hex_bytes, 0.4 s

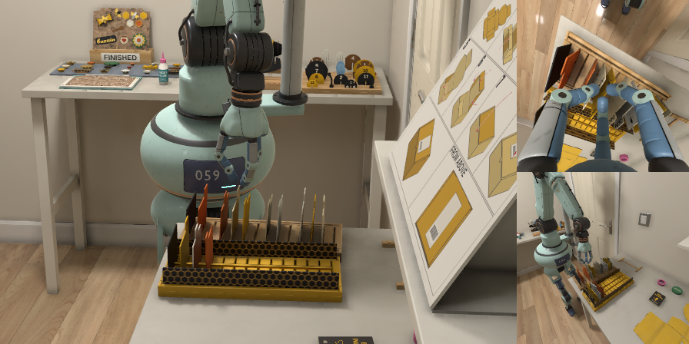R -30 561 1570, -6 100 0, 99 6 -10, 13, tips 0 -15 147, 12 7 146, -13 7 146. Base. Camera 689, 0 33 94, 100 -1 0

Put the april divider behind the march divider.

80A7F987480180081DE8F800800800800800800800800800800800800
